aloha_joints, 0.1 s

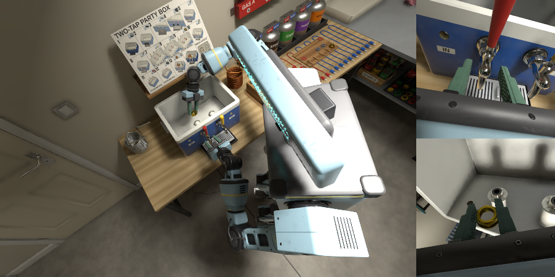R joints 109 72 -109 97 125 -58 -121, 466 -343 220, 15 58 -80, -70 -51 -50, 30. L joints 46 7 -76 110 -4 -52 -138, 364 -188 171, 56 -74 -36, -80 -60 -1, 44. Torso joints 501. Base. Camera 207 273 1079, 17 -46 -87, -99 -5 -16
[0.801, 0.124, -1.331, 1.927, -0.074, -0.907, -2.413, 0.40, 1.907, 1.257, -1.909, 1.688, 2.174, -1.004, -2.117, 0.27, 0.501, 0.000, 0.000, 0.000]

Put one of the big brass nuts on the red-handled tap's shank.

[0.805, 0.124, -1.331, 1.924, -0.065, -0.901, -2.413, 0.40, 1.907, 1.257, -1.908, 1.686, 2.176, -1.006, -2.117, 0.00, 0.501, 0.000, 0.000, 0.000]
